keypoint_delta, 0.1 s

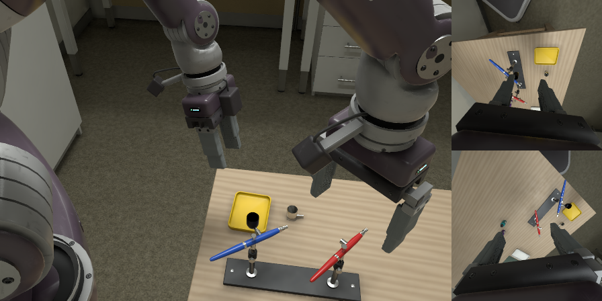R 149 398 316, 0 100 0, -64 0 76, 94. L -6 509 533, 21 96 -20, 43 9 90, 50. Camera 1534, -1 69 72, 100 1 0

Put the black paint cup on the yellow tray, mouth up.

R500500500 L513516491516495475489498492
